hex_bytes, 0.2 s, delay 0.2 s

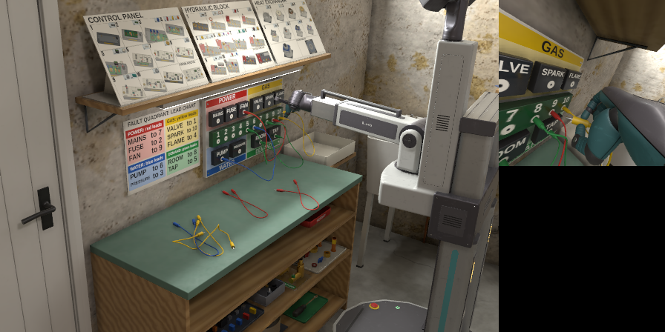R 195 732 2539, -23 85 48, 27 -41 87, 0, tips 17 36 105, 19 58 104, 7 32 70, -8 29 65, -17 31 57. Base. Camera 1027, 1 37 93, 100 -2 0

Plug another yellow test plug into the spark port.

8DC88984671E7CC904FEA800800800800800800800800800800800800800800800800800800
